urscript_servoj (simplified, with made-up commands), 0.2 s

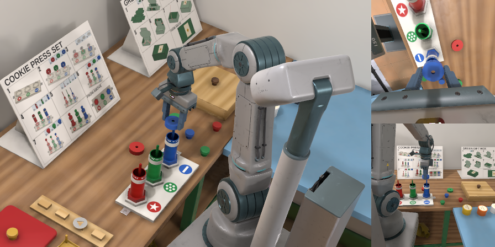R joints 27 6 5 124 -1 49 -110, 400 -144 184, 0 0 -100, 100 -3 0, 48. Torso joints 531. Base. Camera -344 1018 1367, 39 -65 -65, -78 -61 13
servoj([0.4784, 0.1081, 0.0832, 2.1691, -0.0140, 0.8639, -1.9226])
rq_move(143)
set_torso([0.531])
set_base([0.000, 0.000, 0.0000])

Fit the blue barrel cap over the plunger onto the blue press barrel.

servoj([0.4893, 0.1112, 0.0720, 2.1781, -0.0189, 0.8525, -1.9414])
rq_move(157)
